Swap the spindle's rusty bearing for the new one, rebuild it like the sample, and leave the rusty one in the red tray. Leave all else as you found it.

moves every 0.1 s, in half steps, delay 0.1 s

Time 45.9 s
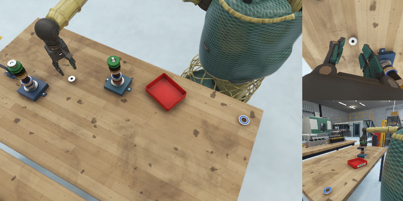C561 R403711414500600500418500443051e461657519

R519438497500536500500
R524440495500536500500
R530444496500536500500
R535446496500538500500
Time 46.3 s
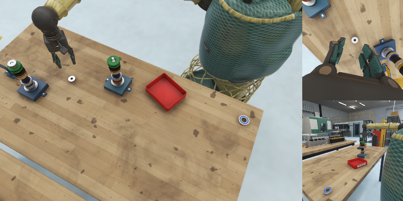C561 R407697413500600500405500468051e463649519

R539448495500538500500
R542452494500536500523
R547458492501536498500
R551462494501536498500
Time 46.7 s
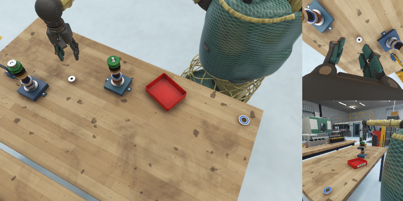C561 R416686412499600500400499496057e467641521

R555466494500536500500
R558472493500536500500
R558476493500536500500e513478510
R560480493501538498500
